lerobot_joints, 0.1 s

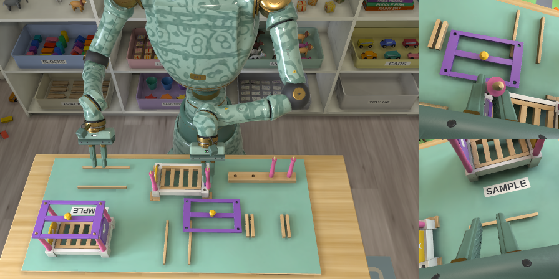R joints 15 30 -15 108 50 -87 -140, 509 -280 150, 57 9 -82, 14 -99 -1, 23. L joints 56 24 -80 99 52 -100 -67, 510 93 141, 54 8 -83, 14 -99 0, 12. Torso joints 383. Base. Camera 1188 224 1273, -59 -11 -80, -15 99 -2
{"right_j1.pos": 14.6, "right_j2.pos": 30.4, "right_j3.pos": -15.1, "right_j4.pos": 108.3, "right_j5.pos": 50.3, "right_j6.pos": -86.9, "right_j7.pos": -139.9, "right_grip.pos": 21, "left_j1.pos": 55.7, "left_j2.pos": 24.0, "left_j3.pos": -79.6, "left_j4.pos": 98.7, "left_j5.pos": 51.7, "left_j6.pos": -100.4, "left_j7.pos": -66.7, "left_grip.pos": 11, "t1.pos": 382.8, "forward.pos": 0.0, "left.pos": 0.0, "turn_left.pos": 0.0}

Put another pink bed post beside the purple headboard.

{"right_j1.pos": 14.6, "right_j2.pos": 30.4, "right_j3.pos": -15.1, "right_j4.pos": 108.3, "right_j5.pos": 50.4, "right_j6.pos": -86.9, "right_j7.pos": -139.9, "right_grip.pos": 21, "left_j1.pos": 54.8, "left_j2.pos": 22.2, "left_j3.pos": -80.4, "left_j4.pos": 97.5, "left_j5.pos": 50.2, "left_j6.pos": -100.1, "left_j7.pos": -65.8, "left_grip.pos": 0, "t1.pos": 382.8, "forward.pos": -0.1, "left.pos": 0.1, "turn_left.pos": 0.0}
